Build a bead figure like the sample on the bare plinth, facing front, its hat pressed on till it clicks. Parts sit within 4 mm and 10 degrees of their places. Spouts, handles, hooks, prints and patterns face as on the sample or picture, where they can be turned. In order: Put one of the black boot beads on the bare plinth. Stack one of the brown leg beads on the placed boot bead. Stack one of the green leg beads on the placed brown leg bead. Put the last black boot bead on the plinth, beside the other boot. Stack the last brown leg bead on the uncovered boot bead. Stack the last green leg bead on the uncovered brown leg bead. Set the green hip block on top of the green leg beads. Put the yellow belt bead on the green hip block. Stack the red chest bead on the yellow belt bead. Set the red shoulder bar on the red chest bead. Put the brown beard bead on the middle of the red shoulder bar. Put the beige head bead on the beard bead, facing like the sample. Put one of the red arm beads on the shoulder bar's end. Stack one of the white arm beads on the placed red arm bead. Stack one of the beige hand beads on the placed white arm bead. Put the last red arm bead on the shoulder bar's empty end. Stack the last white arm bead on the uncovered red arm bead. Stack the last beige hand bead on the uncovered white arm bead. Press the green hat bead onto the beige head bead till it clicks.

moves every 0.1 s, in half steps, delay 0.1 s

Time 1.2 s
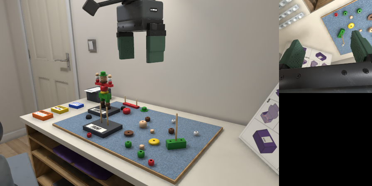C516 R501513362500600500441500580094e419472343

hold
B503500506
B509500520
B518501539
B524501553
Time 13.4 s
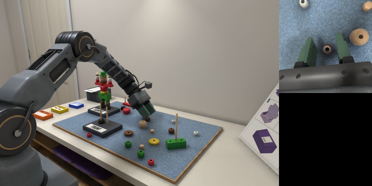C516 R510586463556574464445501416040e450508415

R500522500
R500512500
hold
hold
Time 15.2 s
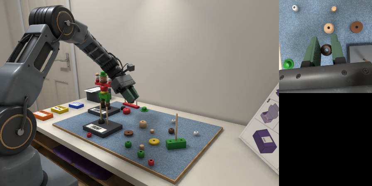C516 R488563454555574462442502418023e436488401

R415478466499506501500
R416488465499506501500
R423498469500506500500
R433506472
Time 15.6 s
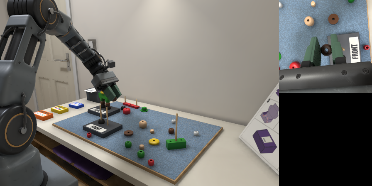C516 R470560446554574460439501421023e428482394

R457512482499502501500
R478514491499502501500
R491510498
hold
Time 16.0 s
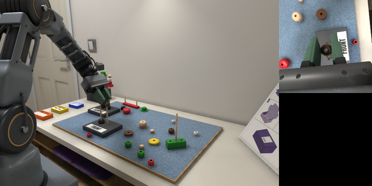C516 R464562444553574459438501421023e426481393

hold
hold
R492502509499500499500
R482502516
R480504519
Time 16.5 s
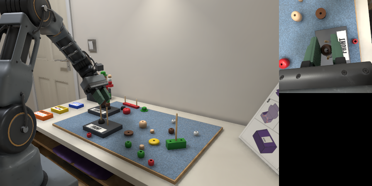C516 R463563445553574459438501421023e425482395

R485504514
R492506509
R496508504
R499510501
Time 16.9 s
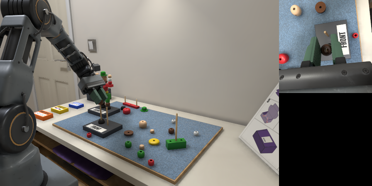C516 R460564448553574459438500421023e425483397

R500514500
R501524499
R501534499
R500544500
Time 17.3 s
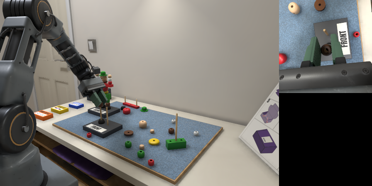C516 R460568448553574458438501421023e425485399

R500548500
R500548500
R500540500
R500524500
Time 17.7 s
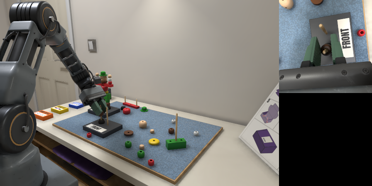C516 R460578448553574458438500421023e426488404

R500510500500500500510
R500502500500500500508
hold
hold
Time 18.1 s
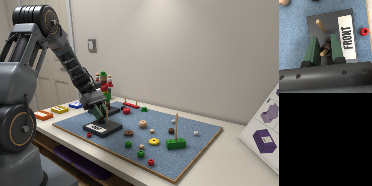C516 R460581448553574458438500421023e426489405

hold
hold
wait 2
R501484499
R503464497500502500500
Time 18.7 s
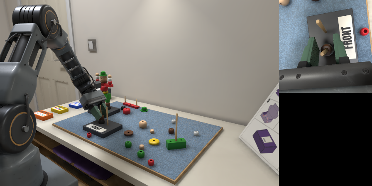C516 R460580448553574458438500421031e426488404

R506438487501510501500
R514420475504520504509
R526426456507534507500
R535444443510544509500
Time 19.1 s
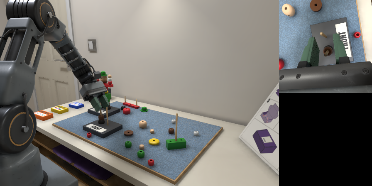C516 R462566444547576455430501429031e427482394

R541468437510550509500
R539486436512552508500
R541500437513552506500
R541510437514552505500
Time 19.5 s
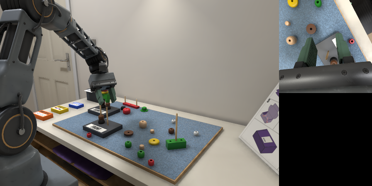C516 R471560430523583449408501460040e432478385

R542518438514552505500
R541524440514550502500
R542528438516552501500
R542532438517552499500
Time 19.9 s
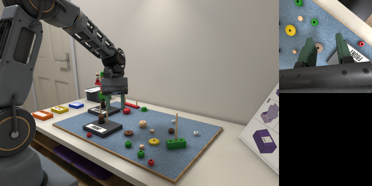C516 R480564416501589454400500499040e438477379

R544538440515552498500
R542542441514552496500
R544546443514550494500
R544548443512550492500
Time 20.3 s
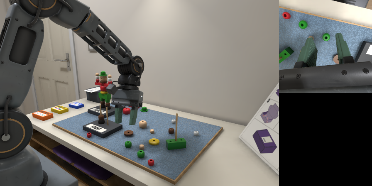C516 R489573403487594468408500538040e444478374

R541548448512546492500
R535546456510538492500
R522536469505524494500
R511522485503512497500
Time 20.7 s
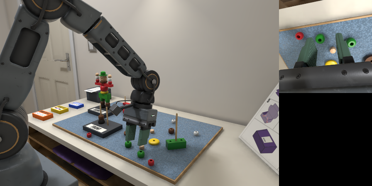C516 R498584392483597481425500566040e450480372

R504510496
hold
R500500500500500500500
hold
R500502500
R500506500
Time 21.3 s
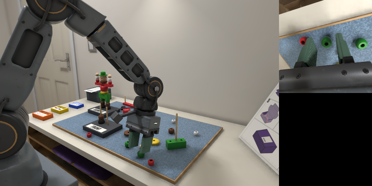C516 R499586391484597482427500568040e451480372

R500514500
R500524500
R500528500500500500479
R500522500
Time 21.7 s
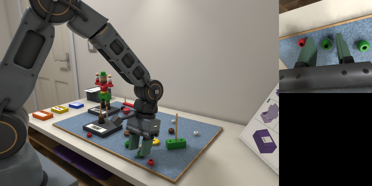C516 R499590391483597482427500568040e454482373

R500512500
hold
hold
hold
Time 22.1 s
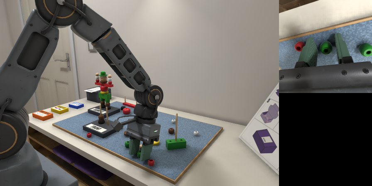C516 R499592391483597482427500568029e455482373

hold
hold
hold
R499482501500502500500
R495462509500504500500
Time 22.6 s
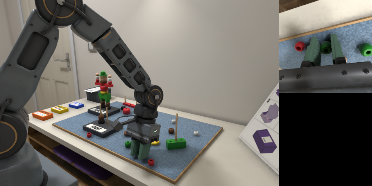C516 R499592391483597482427500568023e454482373

R476450532500516500500
R458446559500528500500
R448448572500532500500
R446452575500536500500
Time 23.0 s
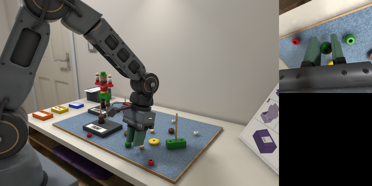C516 R491579402481597485440501580023e445478373

R447458576501538501500
R446462578501536501500
R446466578501536501500
R446468578501538501500
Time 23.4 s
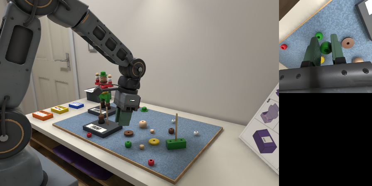C516 R479570419478597491464501593023e439476374

R447470576501538501500
R447472576501536501500
R446474578501536501500
R447480576500536500500
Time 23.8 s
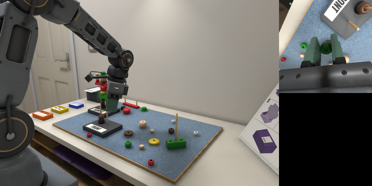C516 R468565434476597497488500599023e435476377

R454490569500532500500
R462498560501528501500
R474508541501520501500
R487514520503510500500
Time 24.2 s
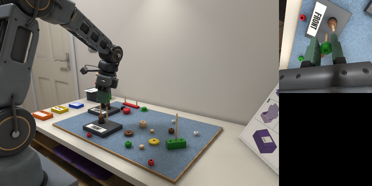C516 R459563448476597502511501599023e434477381

R495510509
R499504501500502500500
hold
hold
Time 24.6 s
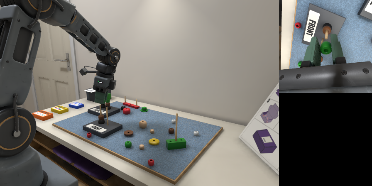C516 R457564449476597504515500599023e434477382

R490504502
R482508505
R485508505499498499500
R493508502
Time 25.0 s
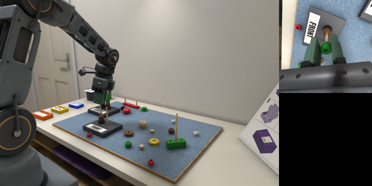C516 R455566450477597503514500599023e433477382

R500510500500500500500
R501514499
R500524500
R500536500
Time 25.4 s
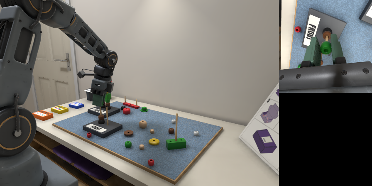C516 R455568450477597503514500599023e434478384

R500544500
R500540500
R500526500
R500512500500500500510
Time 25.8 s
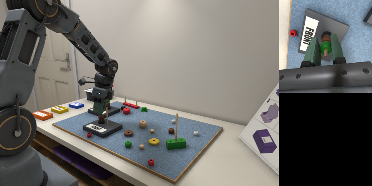C516 R455577450476597503514501599023e436480387

R501502499500500500508
R500500500
R500500500
hold
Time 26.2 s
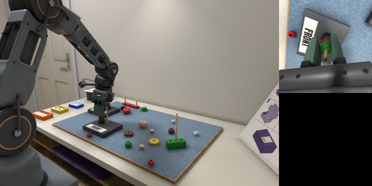C516 R455578450476597503514500599030e436480388

hold
hold
hold
R500482500
R504464501
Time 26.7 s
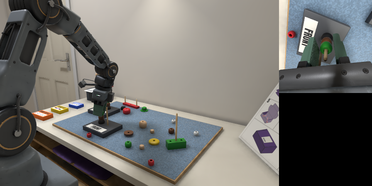C516 R455577450476597503514501599031e435480387

R524446506500504503500
R547438513502508507500
R568452523502512510500
R581472533502514513506
